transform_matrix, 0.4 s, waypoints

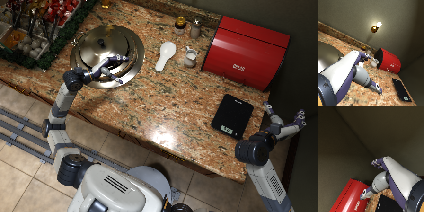R 546 -407 407, 94 13 -33, 12 -99 -3, 96, tips 15 -12 123, 21 106 124, 4 106 125, -13 107 122, -28 104 102. L 537 234 264, 23 -92 -33, -97 -22 -8, 96, tips 15 12 123, 21 -106 124, 4 -106 125, -13 -107 122, -28 -104 102. Base. Camera 175 -131 1077, 30 17 -94, 40 -92 -4
right matrix: 0.332 0.123 0.935 0.546 0.009 -0.992 0.127 -0.407 0.943 -0.034 -0.331 0.407; gripper: 0.096; thumb: 0.015 -0.012 0.123; index: 0.021 0.106 0.124; middle: 0.004 0.106 0.125; ring: -0.013 0.107 0.122; little: -0.028 0.104 0.102
left matrix: 0.000 -0.972 0.234 0.537 -0.337 -0.221 -0.915 0.234 0.942 -0.079 -0.328 0.264; gripper: 0.096; thumb: 0.015 0.012 0.123; index: 0.021 -0.106 0.124; middle: 0.004 -0.106 0.125; ring: -0.013 -0.107 0.122; little: -0.028 -0.104 0.102
base: 0.000 0.000 0.000

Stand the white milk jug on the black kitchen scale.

right matrix: 0.333 0.122 0.935 0.546 0.012 -0.992 0.125 -0.402 0.943 -0.030 -0.332 0.408
left matrix: 0.000 -0.972 0.234 0.537 -0.333 -0.221 -0.917 0.238 0.943 -0.078 -0.324 0.263
base: 0.001 0.101 0.071
